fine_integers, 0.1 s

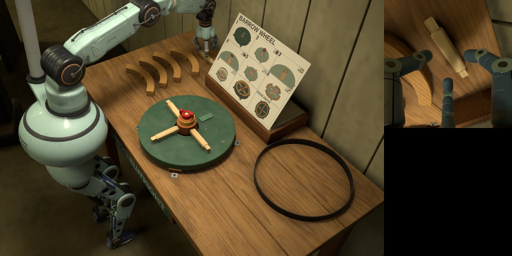R 687 130 60, 7 1 -100, 48 -87 2, 54, tips 0 -35 147, 30 17 147, -30 18 147. Base. Camera -242 -1194 1207, 37 58 -73, 84 -54 0
68703,12963,6043,30359,7860,1074,5389,0,-3482,14664,3046,1737,14686,-3025,1752,14676,0,0,0

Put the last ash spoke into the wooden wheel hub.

68841,12916,3672,30319,8028,1072,5350,0,-3486,14663,3003,1714,14678,-2993,1781,14667,-11,-12,-1
